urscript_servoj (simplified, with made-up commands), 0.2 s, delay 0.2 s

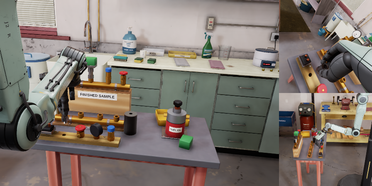R joints -16 -1 110 20 -77 -33, 496 202 125, 1 0 -100, 66 76 0, 17, tips 20 35 149, 31 72 150, 7 70 149, -13 48 73. Torso joints 835. Base. Camera -210 -403 530, 87 35 -34, 39 -92 5
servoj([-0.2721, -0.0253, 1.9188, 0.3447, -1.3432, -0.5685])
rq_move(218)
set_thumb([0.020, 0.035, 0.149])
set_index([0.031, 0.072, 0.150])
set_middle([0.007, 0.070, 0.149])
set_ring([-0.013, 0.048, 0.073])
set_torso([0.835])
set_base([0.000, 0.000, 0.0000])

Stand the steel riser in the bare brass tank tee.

servoj([-0.1890, 0.2658, 1.6325, 0.5312, -1.5203, -0.9260])
rq_move(250)
set_thumb([0.024, 0.074, 0.133])
set_index([0.027, 0.050, 0.141])
set_middle([0.007, 0.052, 0.141])
set_ring([-0.013, 0.049, 0.069])
set_base([0.000, 0.000, 0.0001])
